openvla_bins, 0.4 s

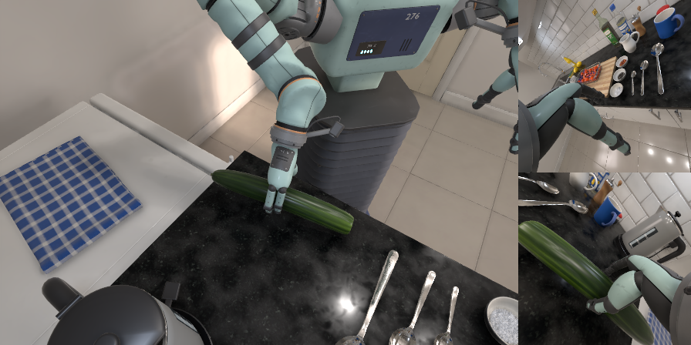R 41 51 621, -1 63 78, -38 72 -58, 40, tips 13 11 105, 18 63 106, 4 64 105. L 368 -74 493, 0 62 78, -18 -77 61, 81, tips 13 10 103, 18 -89 104, 3 -90 105. Camera 576, 1 -63 -78

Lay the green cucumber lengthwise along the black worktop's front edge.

167 120 152 127 150 156 80 128 128 128 128 128 128 128 128 128 129 128 128 128 128 128 255 128 128 128 128 128 128 128 128 128
